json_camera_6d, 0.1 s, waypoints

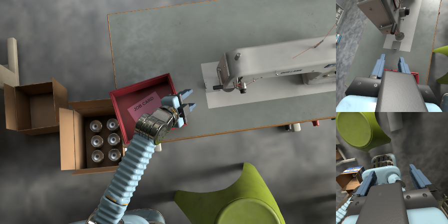R 208 773 887, 0 18 98, 14 97 -18, 94. L 69 -43 1059, 52 -41 75, 23 91 33, 39. Camera 1962, 0 -18 -98
{"right": {"position": [0.208, 0.773, 0.887], "rotation": [0.990, -0.141, 0.024, 0.143, 0.974, -0.178], "gripper": 0.094}, "left": {"position": [0.069, -0.043, 1.059], "rotation": [0.822, -0.001, -0.570, 0.233, 0.914, 0.334], "gripper": 0.039}}

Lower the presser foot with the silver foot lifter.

{"right": {"position": [0.207, 0.773, 0.887], "rotation": [0.990, -0.141, 0.024, 0.143, 0.974, -0.178], "gripper": 0.094}, "left": {"position": [0.128, -0.065, 1.051], "rotation": [0.812, 0.187, -0.554, 0.120, 0.874, 0.471], "gripper": 0.031}}
